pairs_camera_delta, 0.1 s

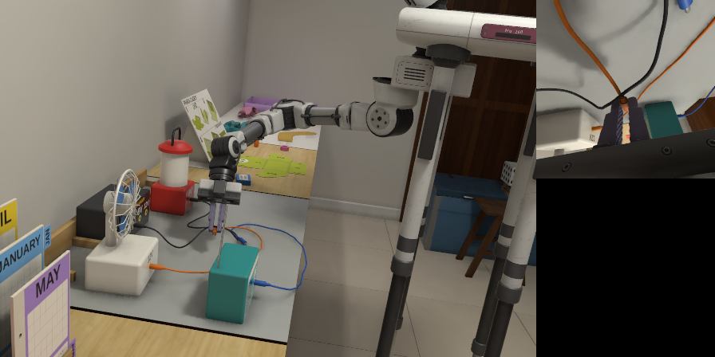R -136 125 1344, -9 93 -36, 99 11 4, 10. Base. Camera 1367, 11 -95 -28

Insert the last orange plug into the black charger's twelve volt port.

position x=-14 y=-6 z=+11 rotation rx=-1.0 ry=+9.1 rz=+2.6 grip=-10 | base forward=+0 left=+0 turn_left=+0.0
